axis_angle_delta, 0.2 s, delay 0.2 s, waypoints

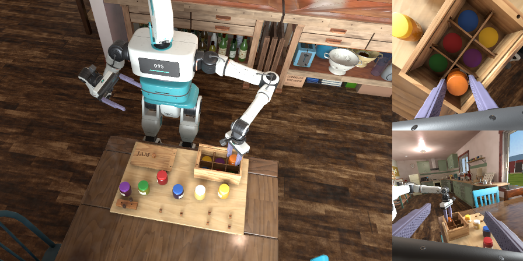R 336 -89 376, 31 95 -7, 92 -31 -25, 128. L 392 432 81, 0 0 -100, -71 -71 0, 54. Base. Camera 1217 353 1325, -61 -9 -79, -17 98 2

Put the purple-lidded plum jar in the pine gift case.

right position: 0.0 0.1 0.0
left position: 0.3 -0.3 3.9; rotation: 0.27 -0.40 -0.88 0.4
base: 0.0 0.0 0.0
